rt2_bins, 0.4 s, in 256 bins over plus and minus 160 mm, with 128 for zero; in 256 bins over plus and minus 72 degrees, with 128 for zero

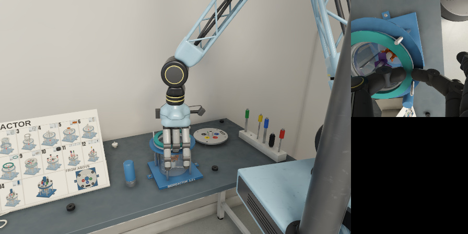R 396 367 150, 10 3 -99, -99 10 -10, 7, tips 0 -18 158, 30 95 176, 0 13 160, -30 98 175. Base. Camera -278 473 535, 92 -15 -37, -18 -98 -4

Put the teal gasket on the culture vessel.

0 128 128 128 128 128 128 246 128 110 140 128 128 128 128 154 150 128 128 128 128 128 128
